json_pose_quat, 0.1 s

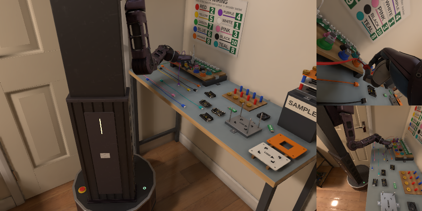R 222 -470 896, -9 -52 -85, 14 -85 50, 0, tips 15 29 91, 16 46 93, 5 38 52, -8 36 46, -18 35 42. Base. Camera -1053 -221 1446, 85 -4 -53, -4 -100 1
{"arm": {"position": [0.222, -0.470, 0.896], "rotation": [0.266, 0.960, 0.053, -0.062], "gripper": 0.000, "thumb": [0.015, 0.029, 0.091], "index": [0.016, 0.046, 0.093], "middle": [0.005, 0.038, 0.052], "ring": [-0.008, 0.036, 0.046], "little": [-0.018, 0.035, 0.042]}, "base": [0.000, 0.000, 0.000]}

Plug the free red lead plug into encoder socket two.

{"arm": {"position": [0.206, -0.470, 0.886], "rotation": [0.200, 0.964, 0.138, -0.112], "thumb": [0.016, 0.049, 0.079], "index": [0.020, 0.026, 0.078], "ring": [-0.009, 0.036, 0.046], "little": [-0.018, 0.034, 0.043]}}
